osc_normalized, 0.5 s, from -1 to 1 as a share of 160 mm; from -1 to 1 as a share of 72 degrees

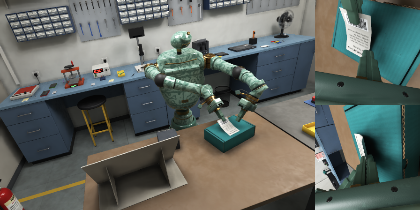R 635 123 120, 70 28 -65, -60 -25 -76, 0. L 671 199 129, 9 -54 -83, -39 75 -53, 0. Base. Camera 1568 -283 785, -88 3 -47, 11 98 -14

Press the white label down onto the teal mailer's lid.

[-0.014, -0.008, -0.075, 0.004, -0.012, 0.000, 1.00, 0.083, -0.215, -0.234, 0.000, 0.000, -0.002, 1.00, 0.000, 0.000, 0.000]
